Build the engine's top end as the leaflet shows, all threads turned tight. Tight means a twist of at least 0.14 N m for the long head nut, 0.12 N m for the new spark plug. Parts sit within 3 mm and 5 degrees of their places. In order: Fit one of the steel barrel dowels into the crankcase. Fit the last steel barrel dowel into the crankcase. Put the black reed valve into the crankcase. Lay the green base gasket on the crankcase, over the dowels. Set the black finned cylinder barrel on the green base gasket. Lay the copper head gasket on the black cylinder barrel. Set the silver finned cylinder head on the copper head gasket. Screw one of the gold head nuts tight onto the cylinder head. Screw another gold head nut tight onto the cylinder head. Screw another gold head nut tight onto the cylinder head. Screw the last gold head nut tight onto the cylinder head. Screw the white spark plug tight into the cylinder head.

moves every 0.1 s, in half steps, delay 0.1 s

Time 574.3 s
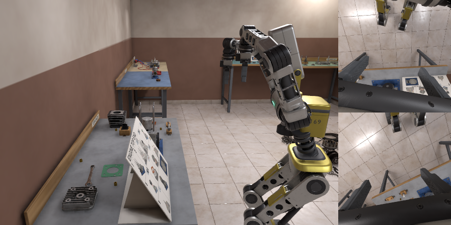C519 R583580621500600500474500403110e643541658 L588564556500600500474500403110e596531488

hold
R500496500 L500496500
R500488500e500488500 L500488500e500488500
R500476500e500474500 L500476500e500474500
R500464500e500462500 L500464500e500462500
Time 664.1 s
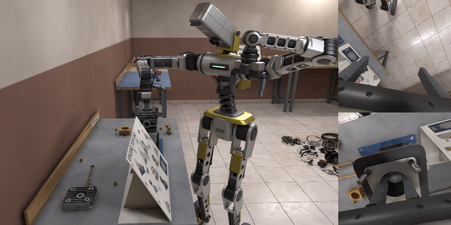C519 R468615576501600500502500400031e460557648 L576569503500600500573500431110e647526500

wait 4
R503488499
R503492499
R503498499
R503500499
R503500499
R503498499
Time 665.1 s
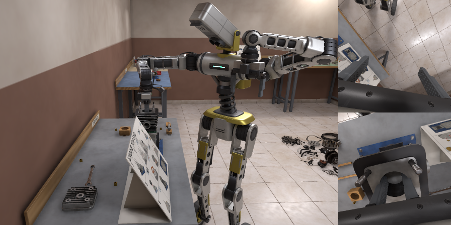C519 R468617576500600500502500400031e460557647 L576569503500600500573500431110e647526500

R503500499
R503500499
R503500499
R503504499
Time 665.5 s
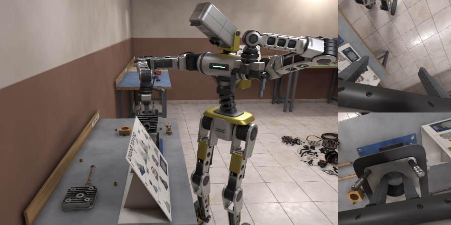C519 R468618576500600500502500400031e460558647 L576569503500600500573500431110e647526500

R503506499
hold
hold
R503508499498500499490
hold
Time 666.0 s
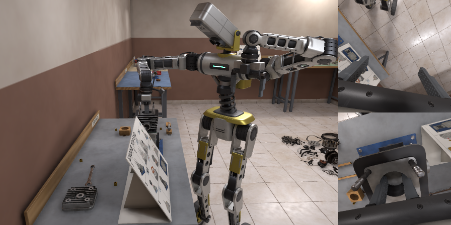C519 R468618576500600500502500400031e460558647 L576569503500600500573500431110e647526500

hold
hold
hold
R501500503
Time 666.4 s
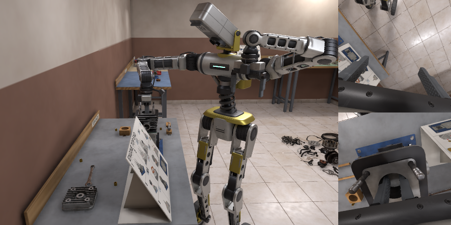C519 R469619575500600499503499400021e460558647 L576569503500600500573500431110e647526500

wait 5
R501500503
hold
hold
R501468503
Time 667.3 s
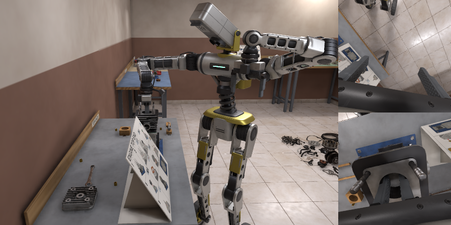C519 R469619575500600499502499400020e461558648 L576569503500600500573500431110e647526500

R501436507
R497422531499502502500
R494432561500502504500
R493452587501502507500
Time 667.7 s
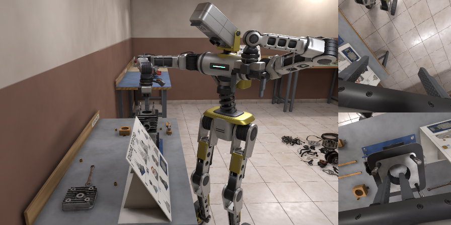C519 R468607580500600499502499400021e461555651 L576569503500600500573500431110e647526500

R493474602501502507540
R491498606501502507540
R492518604500502504540
R493536600501502503540
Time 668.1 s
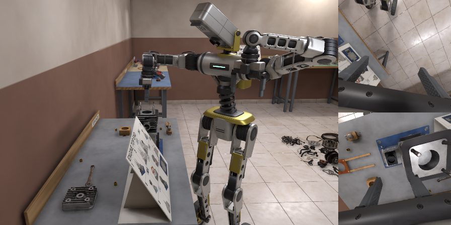C519 R467603601494600499500499400066e468553671 L576569503500600500573500431110e647526500

R495546597501502503540
R498556591501502503513
R497562587502502501500e568500569
R496564584e566498557
